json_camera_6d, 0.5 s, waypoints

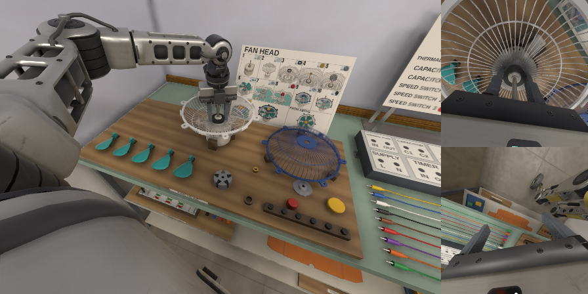R 398 247 69, 0 68 73, -96 22 -20, 110. L -8 -106 577, 0 68 73, 99 -12 11, 44. Base. Head 32 47. Camera 477, 0 -68 -73
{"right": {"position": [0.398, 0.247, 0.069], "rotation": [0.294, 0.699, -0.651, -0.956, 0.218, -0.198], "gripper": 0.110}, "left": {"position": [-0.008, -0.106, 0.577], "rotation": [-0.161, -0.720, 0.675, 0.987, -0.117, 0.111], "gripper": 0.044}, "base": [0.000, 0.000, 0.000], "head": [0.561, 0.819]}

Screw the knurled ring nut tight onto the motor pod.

{"right": {"position": [0.398, 0.247, 0.069], "rotation": [0.294, 0.699, -0.652, -0.956, 0.218, -0.198], "gripper": 0.110}, "left": {"position": [-0.008, -0.106, 0.577], "rotation": [0.811, -0.426, 0.401, 0.585, 0.593, -0.553], "gripper": 0.034}, "base": [0.000, 0.000, 0.000], "head": [0.561, 0.819]}
